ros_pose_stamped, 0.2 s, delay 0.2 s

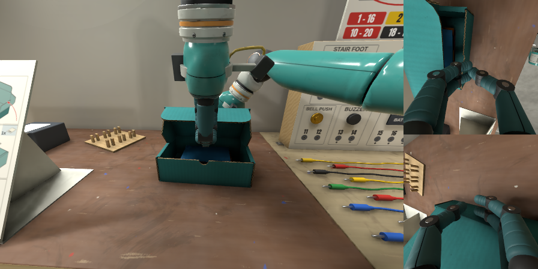R 640 -17 907, 22 53 -82, 2 -84 -54, 12, tips 0 -15 145, 12 14 147, -12 13 146. L 440 -7 978, 27 -1 -96, -96 4 -27, 0, tips 0 4 144, 12 -5 146, -12 -5 146. Base. Head 0 22. Camera 201 0 1081, 93 0 -37, 0 -100 0
right_pose: {position: {x: 0.6398, y: -0.0173, z: 0.9072}, orientation: {x: -0.954, y: 0.023, z: -0.107, w: 0.278}}
right_gripper: {position: 0.0117}
right_thumb: {thumb_x: 0.0000, thumb_y: -0.0152, thumb_z: 0.1452}
right_index: {index_x: 0.0115, index_y: 0.0141, index_z: 0.1466}
right_middle: {middle_x: -0.0115, middle_y: 0.0130, middle_z: 0.1462}
left_pose: {position: {x: 0.4401, y: -0.0067, z: 0.9776}, orientation: {x: -0.686, y: 0.715, z: -0.100, w: 0.094}}
left_gripper: {position: 0.0000}
left_thumb: {thumb_x: 0.0000, thumb_y: 0.0041, thumb_z: 0.1437}
left_index: {index_x: 0.0115, index_y: -0.0052, index_z: 0.1460}
left_middle: {middle_x: -0.0115, middle_y: -0.0051, middle_z: 0.1459}
base: {forward: 0.0000, left: 0.0000, turn_left: 0.000}
head: {pan: 0.001, tilt: 0.383}

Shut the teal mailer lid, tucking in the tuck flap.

right_pose: {position: {x: 0.6399, y: -0.0174, z: 0.9067}, orientation: {x: -0.954, y: 0.025, z: -0.108, w: 0.279}}
right_gripper: {position: 0.0118}
right_thumb: {thumb_x: 0.0000, thumb_y: -0.0147, thumb_z: 0.1452}
right_index: {index_x: 0.0115, index_y: 0.0137, index_z: 0.1460}
right_middle: {middle_x: -0.0115, middle_y: 0.0135, middle_z: 0.1472}
left_pose: {position: {x: 0.4322, y: -0.0069, z: 0.9983}, orientation: {x: -0.687, y: 0.715, z: -0.093, w: 0.087}}
left_gripper: {position: 0.0004}
left_thumb: {thumb_x: 0.0000, thumb_y: 0.0032, thumb_z: 0.1438}
left_index: {index_x: 0.0115, index_y: -0.0050, index_z: 0.1460}
left_middle: {middle_x: -0.0115, middle_y: -0.0054, middle_z: 0.1460}
